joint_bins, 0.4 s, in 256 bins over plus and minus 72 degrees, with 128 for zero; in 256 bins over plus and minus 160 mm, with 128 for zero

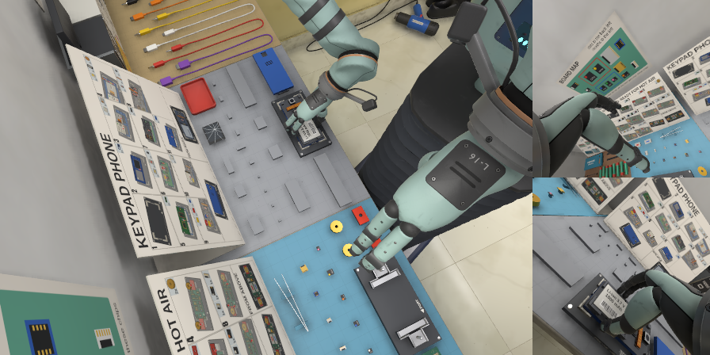R joints 52 71 -111 138 28 -98 159, 270 -282 31, 2 -1 -100, 94 -34 2, 51, tips 13 7 105, 17 70 105, 3 71 105. L joints 126 38 -87 90 120 -94 108, 471 -29 462, 0 0 -100, -100 0 0, 81, tips 13 10 103, 18 -89 104, 3 -90 105. Torso joints 355. Base. Camera 614 -52 799, -23 -25 -94, -71 70 -1

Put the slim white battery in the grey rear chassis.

129 130 129 131 130 127 127 159 127 129 128 128 128 128 128 127 128 128 128 128 128 128 128 128 255 128 128 128 128 128 128 128 128 128 128 128 128 128
